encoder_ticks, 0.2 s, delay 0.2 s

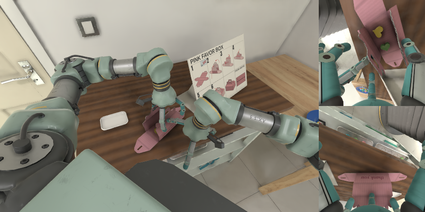R joints 77 5 -91 104 -138 100 109, 390 99 60, 3 14 -99, -76 64 7, 142, tips 0 -108 127, 95 55 129, -96 55 128. L joints 67 54 -68 120 -127 108 109, 410 211 109, -4 -22 -97, 17 96 -22, 122, tips 0 81 147, 54 -31 146, -55 -32 146. Torso joints 438. Base. Head 33 49. Camera 92 45 591, 55 36 -75, 54 -84 0
2920,2100,1011,3234,483,3188,3293,142,0,-108,127,95,55,129,-96,55,128,2813,2658,1275,3419,602,3281,3288,122,0,81,147,54,-31,146,-55,-32,146,438,0,0,2048,2423,2602

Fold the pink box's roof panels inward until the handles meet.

2920,2100,1011,3234,483,3188,3293,142,0,-109,127,96,55,129,-98,56,127,2845,2634,1218,3435,525,3327,3311,98,0,66,149,45,-26,147,-46,-26,148,438,0,0,2048,2422,2602
